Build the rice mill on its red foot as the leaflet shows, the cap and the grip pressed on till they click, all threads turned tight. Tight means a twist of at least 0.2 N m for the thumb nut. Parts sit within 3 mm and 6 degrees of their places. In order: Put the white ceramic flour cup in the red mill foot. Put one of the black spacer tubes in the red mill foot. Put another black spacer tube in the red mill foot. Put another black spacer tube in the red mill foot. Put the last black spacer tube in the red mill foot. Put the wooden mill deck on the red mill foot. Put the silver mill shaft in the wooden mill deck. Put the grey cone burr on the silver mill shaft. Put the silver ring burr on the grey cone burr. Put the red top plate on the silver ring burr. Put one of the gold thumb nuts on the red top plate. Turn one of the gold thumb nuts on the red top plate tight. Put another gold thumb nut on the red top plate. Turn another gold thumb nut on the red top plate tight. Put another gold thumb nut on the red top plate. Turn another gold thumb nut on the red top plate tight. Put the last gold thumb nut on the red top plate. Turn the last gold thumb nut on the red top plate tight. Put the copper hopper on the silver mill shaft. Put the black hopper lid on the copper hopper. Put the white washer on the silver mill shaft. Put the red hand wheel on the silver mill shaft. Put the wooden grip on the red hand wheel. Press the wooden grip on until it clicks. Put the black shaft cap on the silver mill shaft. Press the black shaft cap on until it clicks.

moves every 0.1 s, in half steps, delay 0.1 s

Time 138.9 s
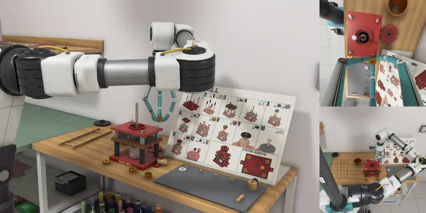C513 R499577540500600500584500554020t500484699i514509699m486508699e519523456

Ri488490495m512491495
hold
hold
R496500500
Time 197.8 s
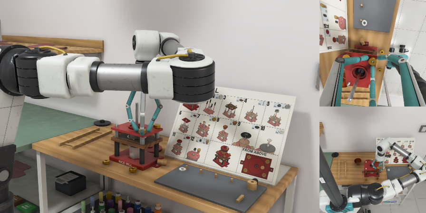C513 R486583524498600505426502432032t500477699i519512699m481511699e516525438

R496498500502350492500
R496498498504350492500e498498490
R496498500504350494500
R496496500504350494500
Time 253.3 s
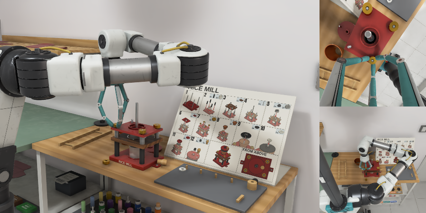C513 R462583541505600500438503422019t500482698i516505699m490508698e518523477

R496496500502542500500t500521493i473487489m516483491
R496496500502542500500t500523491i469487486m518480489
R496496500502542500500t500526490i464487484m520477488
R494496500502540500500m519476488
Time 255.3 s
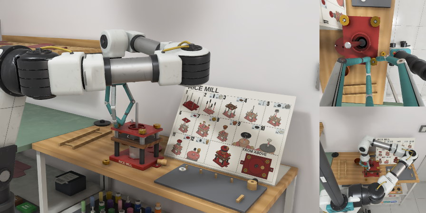C513 R463583541505600499411504455017t500486697i513509698m493487692e518522477

hold
R488498501500500500500t500511496i482492493m511500496
Rt500499500i500500501m500499500
Rt500499500i501500500m499501500
R490498500t500499500i501502500m498503501
Rt500499499i500502499m498504500
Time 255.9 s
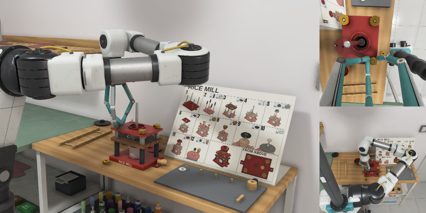C513 R462583541505600499411504455023t500483697i516510699m491486692e517522478

Rt500499499i500502499
Rt500492501i507504500m488513504
Rt500489502i508503501m482518506
Rt500492502i505501501m481521506
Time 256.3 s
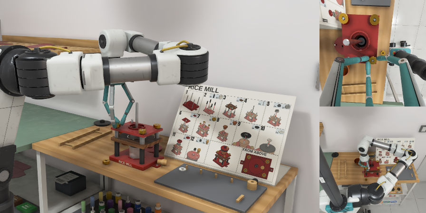C513 R462583541505600499411504455031t500476698i520513698m482496695e518522477

Rt500499501m496515503
R496494500m504507501
R494486500i501500500
R492480500
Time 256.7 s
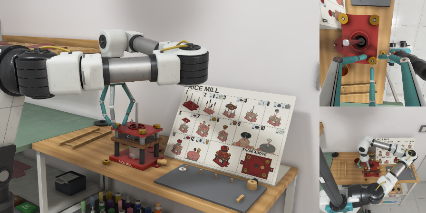C513 R462583541505600499411504455042t500472699i523514699m475514699e518522477

R492478500m501500500
R494482500
R496488498
hold
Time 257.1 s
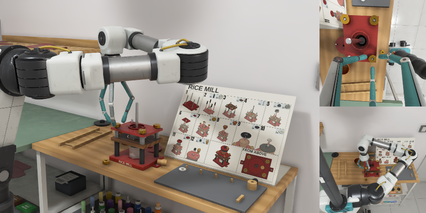C513 R461580541505600500411504455042t500473699i524514699m476513699e517521478

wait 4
R498498500
hold
hold
R502500498i499500500m501500500
R504502498502502500500t500506499i492495498m508496498
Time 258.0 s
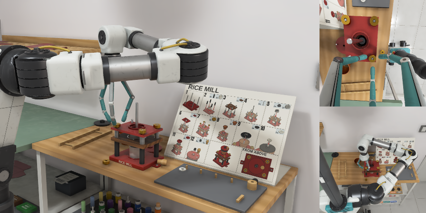C513 R462580541505600499411504455042t500473699i524514699m477513699e517521478

R504510498t500501500i499499500m501499500
R500516498502498500500t500503501i498499501m502499501
R498516498500476500500t500508498i490494497m510494497
R496512500498458500500t500501500i499500500m501500500
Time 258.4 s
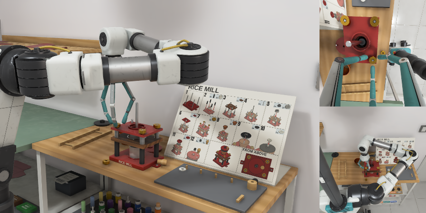C513 R462582541505600500412504453028t500479699i517510698m483510698e518522476

R498506500498460500500t500503501i498499501m502499501
R498502500498474498500i503502502m497502502
Rt500504501i502501501
Rt500506498i492495498m508495498
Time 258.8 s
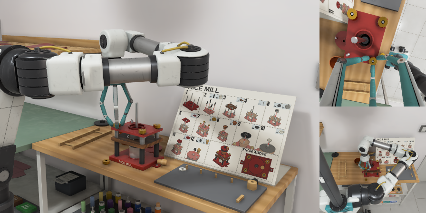C513 R463583541505600500422504438027t500482700i518511700m482510700e518523476

Rt500516494i478487492m522487492
Rt500501500i498498500m499500500
Rt500508498i491494497m510495497
Rt500518494i479487491m523488491
Rt500522492i475485489m527486489
Rt500519493i478487490m523488490
Rt500516494i480487491m521490491
Rt500515495i481488492m520491492
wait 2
Ri481487492
hold
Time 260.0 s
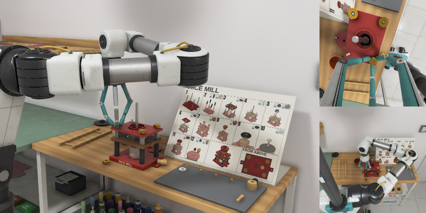C513 R463583541505600500422504438019t500485699i514509699m485507699e518523477

hold
R496498498500502500500
R496498498502514500500
R496498498502526500500m521492492
R496496498502536500500
R494496498502540500500
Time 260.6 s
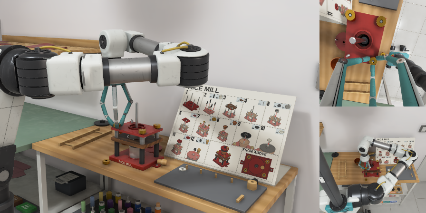C513 R463583541505600500415504447019t500485699i515507699m487509699e518523476

R494496498502542500500
R494498498502542500500i479491492m517489493
R494498498502542500500e500494494
R494498498502542500500t500515495i477494492m513488494
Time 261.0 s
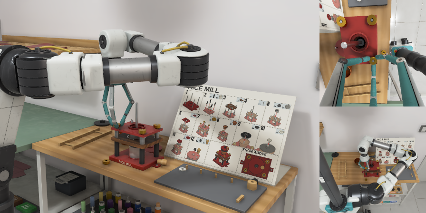C513 R462583541505600500406505467019t500485699i518505699m490510698e518523477

R494496498502542500500t500514495i477496492m511487494
R494496498502542500500i476498492m509486494
R494498498502544500500i475499492m508486495
R494498500502544500500t500517494i472498491m511484494
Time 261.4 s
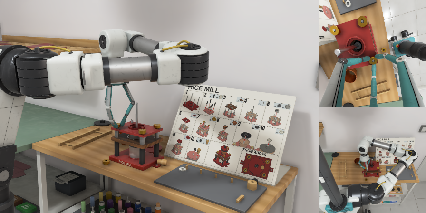C513 R463583541505600500401505490019t500484699i517503698m489511698e518522477

R494496504502544500500t501520493i470498490m516480491
R494496504502540500500t501521492i469499489m517478490
R492496504502530500500t501520493i469501490m516476490
R492496504t501518494i469503490m514475491
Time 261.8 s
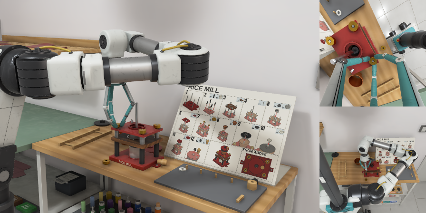C513 R463583541505600500401505511018t500485698i516501698m490512698e518522477

Rt501518494i469505490m512473491
Rt501518494i469507491m511473491
hold
Rt501517494i471507491m511473491
R496498500500500500500
hold
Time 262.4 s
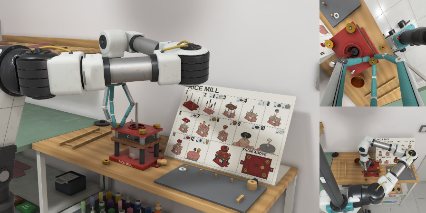C513 R463583541505600500401505514018t500485699i516501698m490511698e518522477

hold
hold
R496498500500500500500
Rt501517494m511473491
Rt501517494
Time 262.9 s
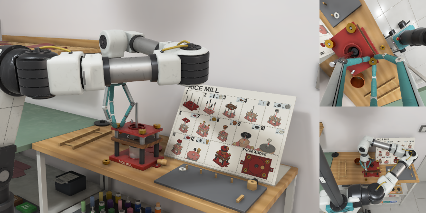C513 R463583541505600499401505513018t500485698i515501698m489512698e518522477

Rt501517494i472507492m512473491
Rt501512496i481503495m510482494
Rt500503499i494501499m503494499
Rt500499500i501500500m499500500
Rt500499500i501501500
Rt500499500i501503500m498500500
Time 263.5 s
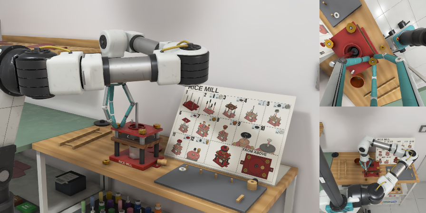C513 R463583541505600499401505513022t500483699i518501698m488513699e518522477

Rt500498500i501503500m498501500
Rt500497500i502503500m497501500
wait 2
Rt500499500i500504500m498499500
R498492500t500496501i502506501m495499501
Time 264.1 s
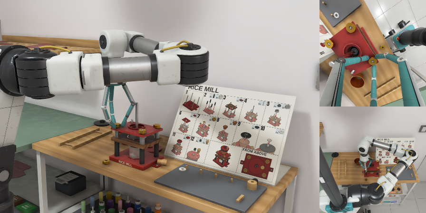C513 R463583541505600499401505513028t500480699i520504698m484514699e518522477

R496468502502504500500i502506501
R492446502502498500500i502504501
R488440497500476500500t500499500m498500500
R483450489498446500500i500502500
